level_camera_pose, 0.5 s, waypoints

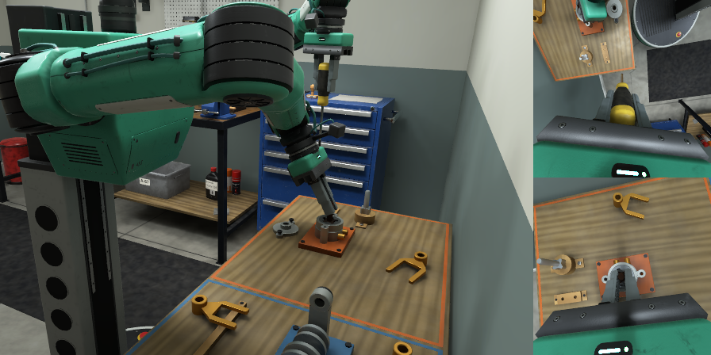R 144 321 774, 46 86 -22, -42 -1 -91, 11. L 144 93 992, 0 100 1, -72 0 69, 29. Base. Camera 398, 1 32 95, 100 -4 0
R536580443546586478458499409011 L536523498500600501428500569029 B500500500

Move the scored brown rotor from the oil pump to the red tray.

R535567441546586479456502410000 L536523498500600500428500569000
